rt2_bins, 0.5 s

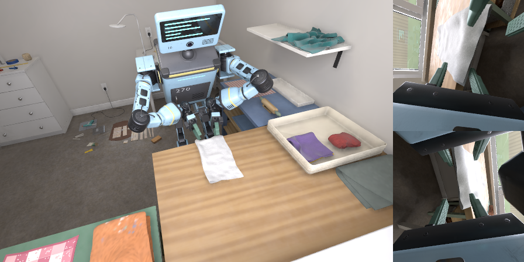R 429 -40 754, 90 19 -40, 40 0 91, 51. L 474 53 766, 90 -20 -40, -40 1 -91, 51. Base. Camera 1275 -209 1488, -77 14 -63, 25 96 -8

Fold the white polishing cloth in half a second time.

0 128 128 128 128 128 128 137 125 129 139 128 128 128 136 128 128 128
